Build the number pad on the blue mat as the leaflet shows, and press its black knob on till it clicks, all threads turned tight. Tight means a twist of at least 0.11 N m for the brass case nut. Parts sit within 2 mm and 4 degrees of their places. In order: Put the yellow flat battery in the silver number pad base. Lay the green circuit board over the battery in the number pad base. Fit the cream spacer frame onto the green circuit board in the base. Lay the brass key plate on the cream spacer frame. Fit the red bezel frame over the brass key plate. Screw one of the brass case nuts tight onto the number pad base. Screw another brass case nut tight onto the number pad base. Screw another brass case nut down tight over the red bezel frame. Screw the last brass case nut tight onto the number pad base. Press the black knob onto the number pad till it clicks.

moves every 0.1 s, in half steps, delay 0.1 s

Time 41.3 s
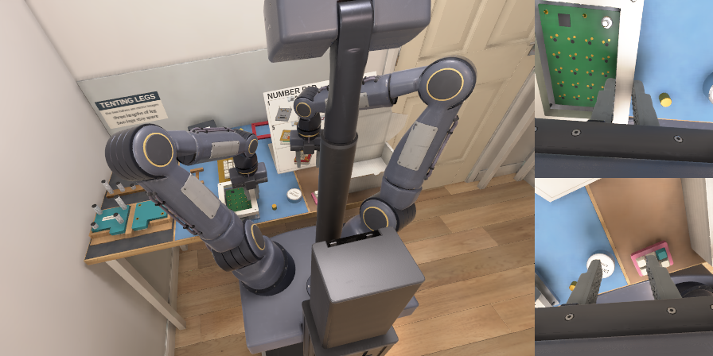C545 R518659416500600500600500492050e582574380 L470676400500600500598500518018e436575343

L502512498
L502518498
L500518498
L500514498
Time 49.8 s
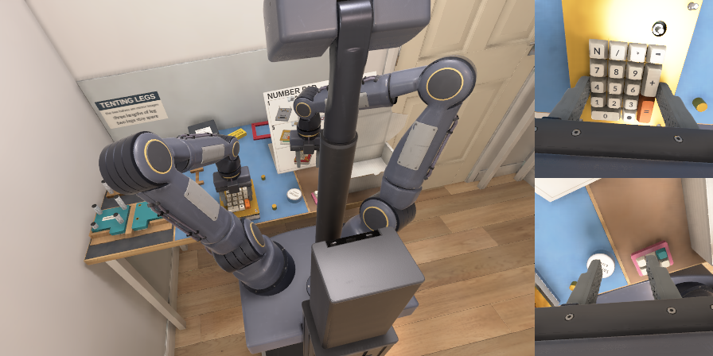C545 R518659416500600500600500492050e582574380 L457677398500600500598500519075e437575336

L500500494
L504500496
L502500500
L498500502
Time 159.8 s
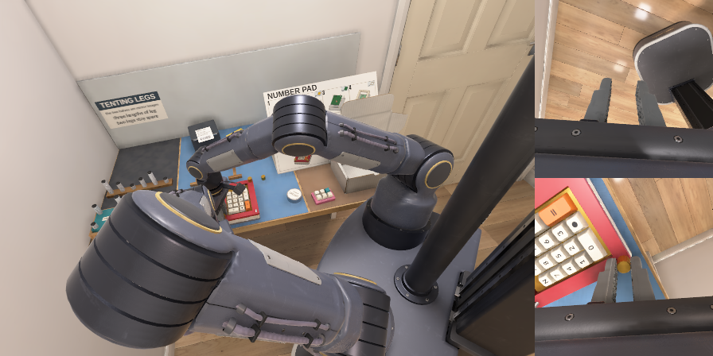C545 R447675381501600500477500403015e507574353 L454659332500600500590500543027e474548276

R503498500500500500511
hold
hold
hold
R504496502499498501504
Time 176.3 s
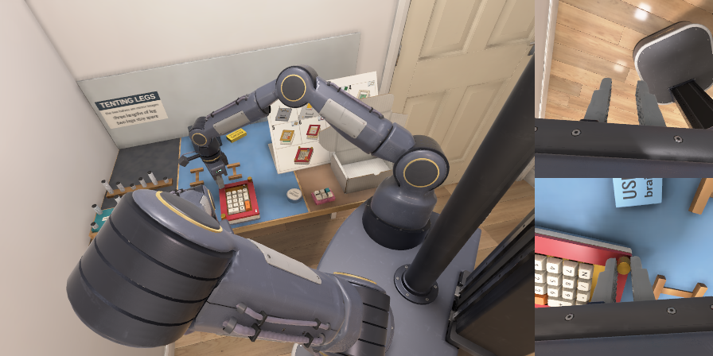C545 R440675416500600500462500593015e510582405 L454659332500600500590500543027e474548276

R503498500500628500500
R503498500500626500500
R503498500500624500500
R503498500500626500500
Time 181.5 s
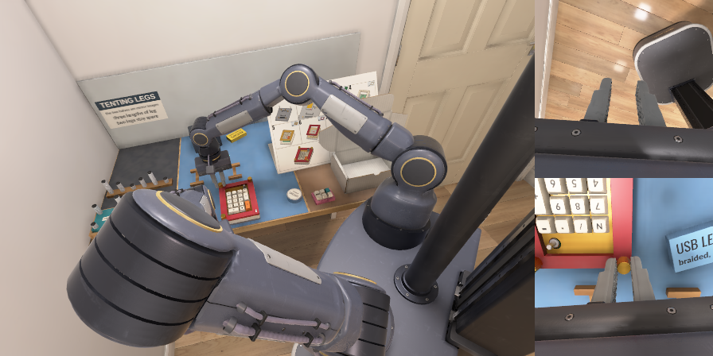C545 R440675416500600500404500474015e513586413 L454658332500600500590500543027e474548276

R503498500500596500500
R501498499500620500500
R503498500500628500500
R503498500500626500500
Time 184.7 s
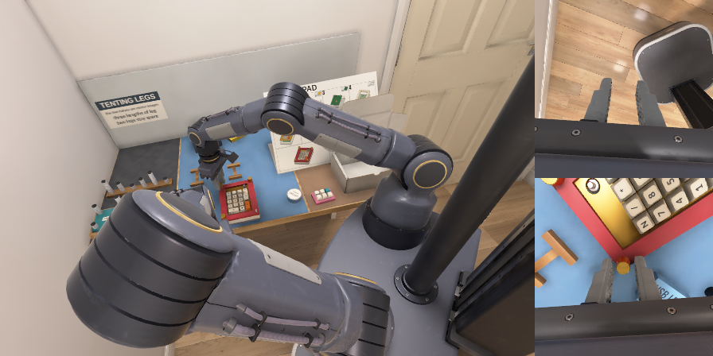C545 R440675415500600499475500403024e502582382 L454659332500600500590500543027e474548276

R504498502501374501500
R503498500500374500500
R503498500500372500500
R501498499500374500500
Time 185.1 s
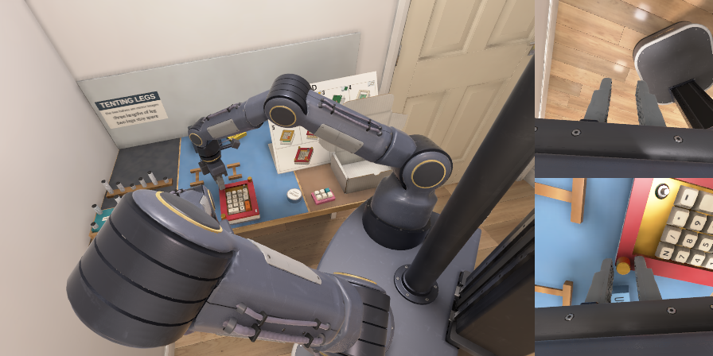C545 R440675416500600500558500418024e504580387 L454659332500600500590500543027e474548276

R503498500500374500500
R503498500500372500500
R501498501500372500500
R501498499500374500500
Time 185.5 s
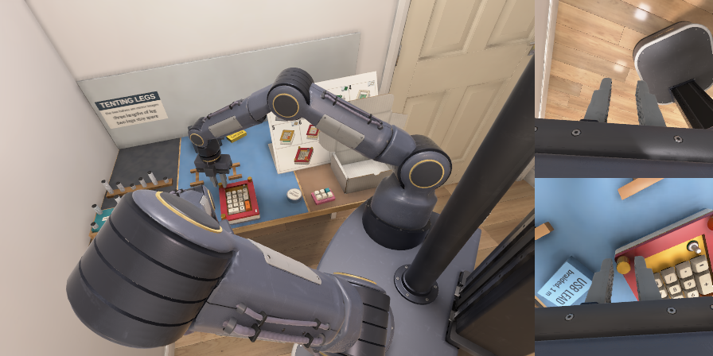C545 R440675416500600501600500494024e506580393 L454659332500600500590500543027e474548276

R503498500499374499500
R503498500499374499500
R503498500500376500500
R503498500500374500500
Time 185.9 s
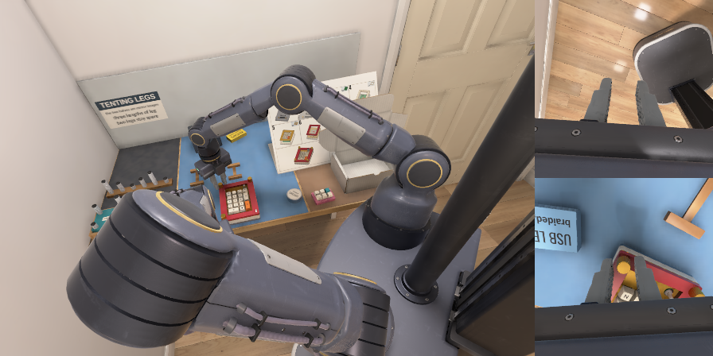C545 R440675416500600500567500574024e508580398 L454659332500600500590500543027e474548276

R503498500500372500500
R503498500500372500500
R501498499500372500500
R501498499500374500500
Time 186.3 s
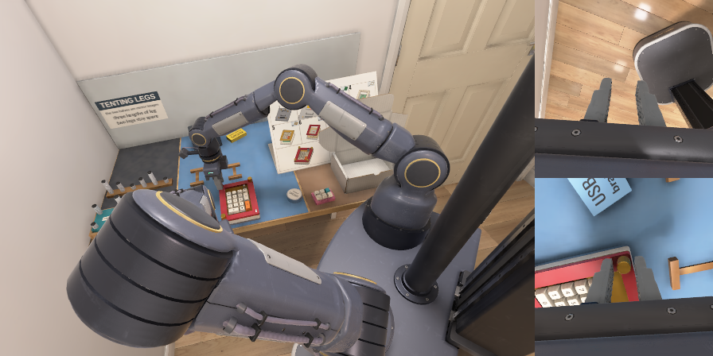C545 R440675416500600500485500599024e510581404 L454659332500600500590500543027e474548276

R503500500500374500500
R503500500500374500500
R503498500500374500500
R501498499499374501500
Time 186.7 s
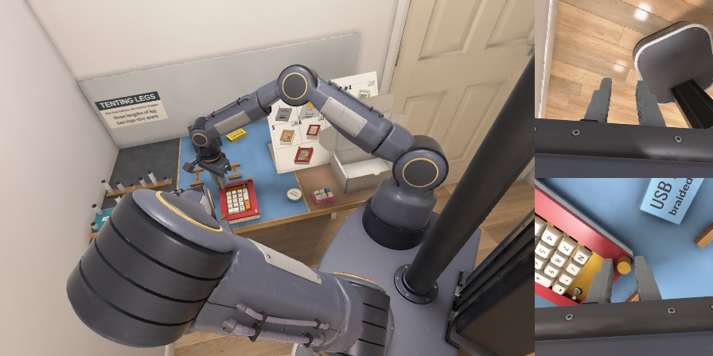C545 R440675416500600500413500550024e512584409 L454658332500600500590500543027e474548276

R501498499500382500500
R503498500500424500500
R503498500500468500500
hold
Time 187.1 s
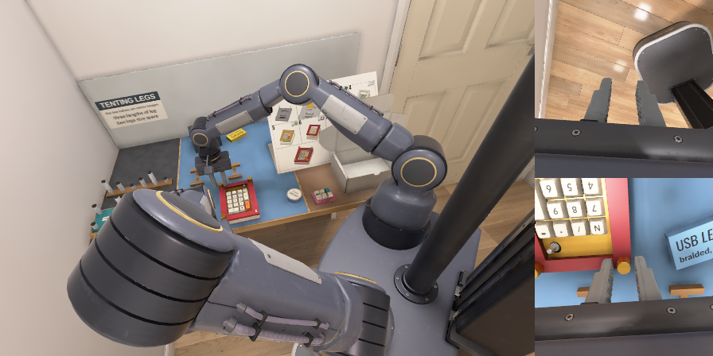C545 R440675416500600500402500479024e513586413 L454658332500600500590500543027e474548276

hold
R501498499500502500484
hold
hold
hold
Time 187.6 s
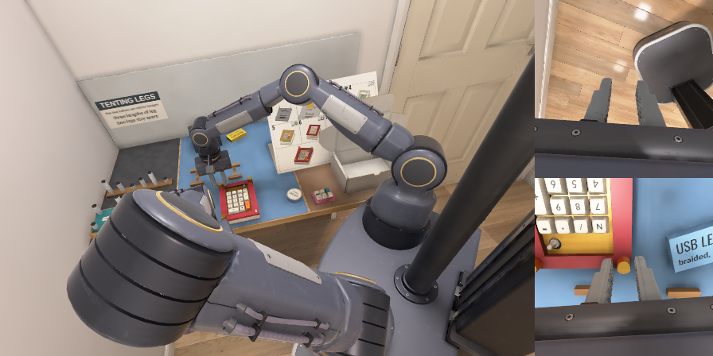C545 R440675416500600500403500474024e513586413 L454658332500600500590500543027e474548276

hold
hold
R503500500500508500500
R503500500500548500500
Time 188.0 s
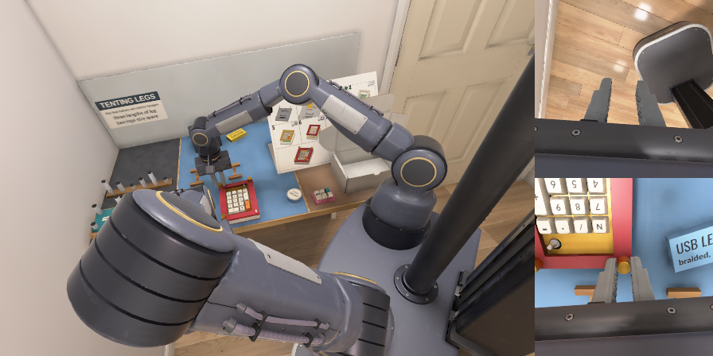C545 R440675416500600500403500474015e513586413 L454658332500600500590500543027e474548276

R503500500500594500500
R503500500500620500500
R503500500500626500500
R503500500500628500500
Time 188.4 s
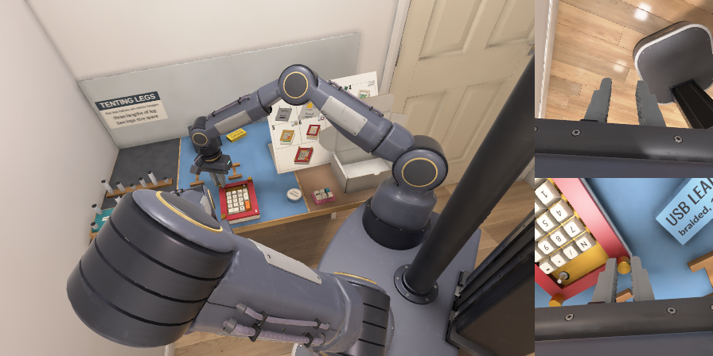C545 R440675416500600499408500539015e512584410 L454659332500600500590500543027e474548276

R503500500500626500500
R503500500501628499500
R503500500501626499500
R503500500500628500500
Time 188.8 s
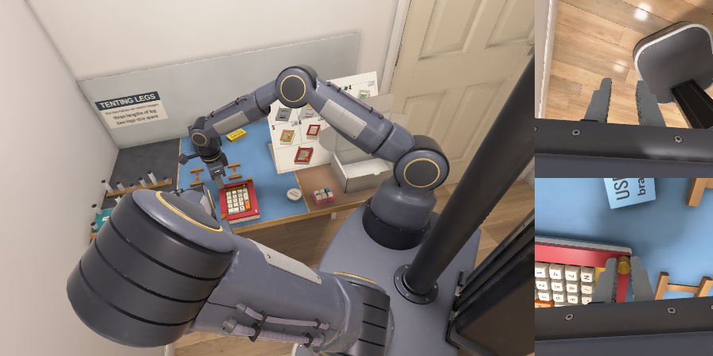C545 R440675416500600500472500596015e510582405 L454659332500600500590500543027e474548276

R504500499500628500500
R504500499500626500500
R504500499500626500500
R504500499500626500500
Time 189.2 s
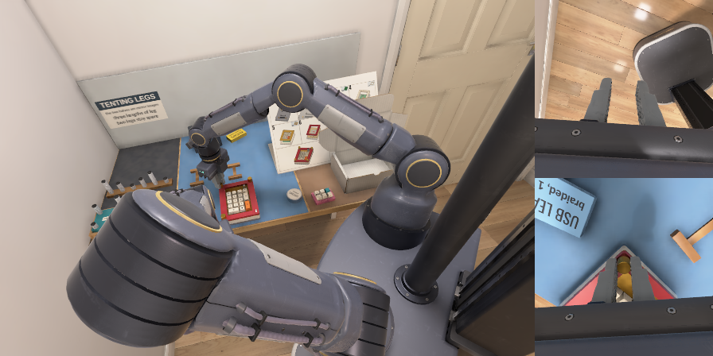C545 R440675416500600500557500582015e509580400 L454659332500600500590500543027e474548276

R504500499500626500500
R504500499500628500500
R504500499500626500500e490504480
R503500497499626499500
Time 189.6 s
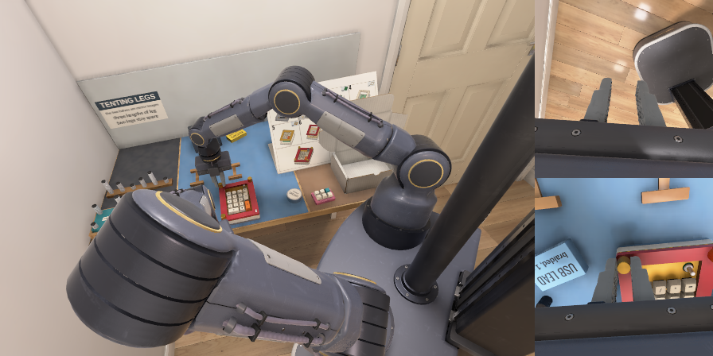C545 R440675416500600500600500506015e507579394 L454659332500600500590500543027e474548276

R503500497499626499500
R503500497500624500500
R501500499500626500500
R501500499500626500500
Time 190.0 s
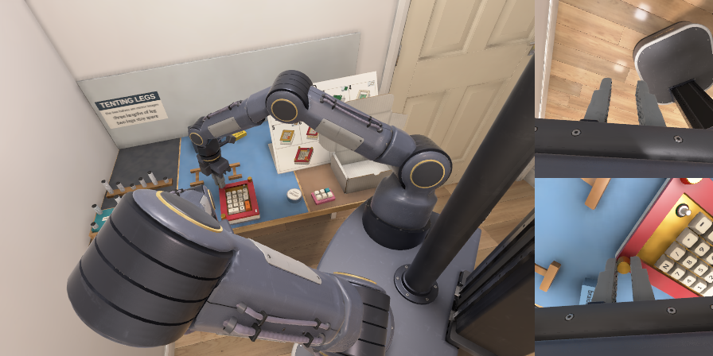C545 R440675416500600500568500427015e505580389 L454658332500600500590500543027e474548276

R501500499500626500500
R501500499500628500500
R501500499500620500510
R501500499500576500500
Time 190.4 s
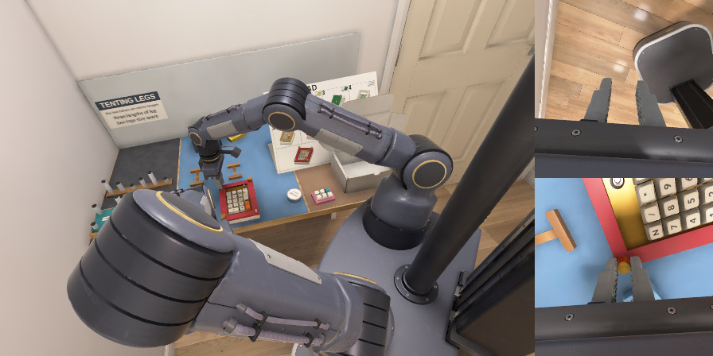C545 R440675416500600500485500401015e503581383 L454658332500600500590500543027e474548276

hold
hold
R504498502500492500500
R504498502500454500500
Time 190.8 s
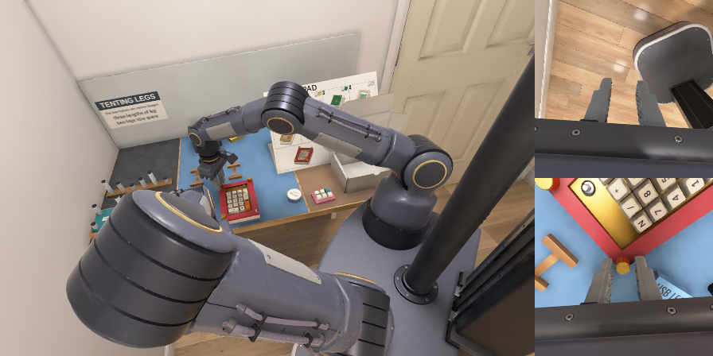C545 R440675415500600500463500407025e502582381 L454659332500600500590500543027e474548276

R503498500500410500500
R501498501500386500500
R501498501500384500500
R503498500500382500500
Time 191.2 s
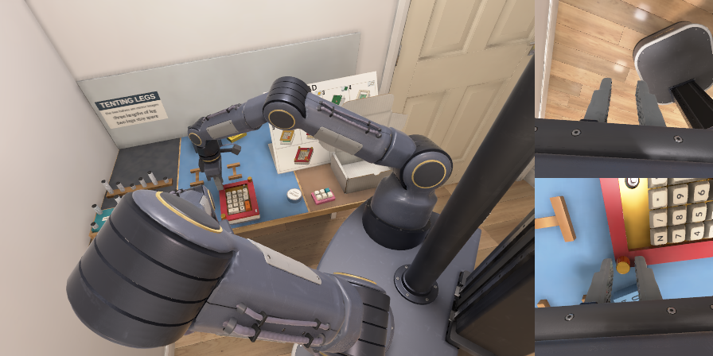C545 R440675416501600500524500403025e503581385 L454658332500600500590500543027e474548276

R503498500500382500500
R503498500500382500500
R503498500499384501500
R503498500499382501500
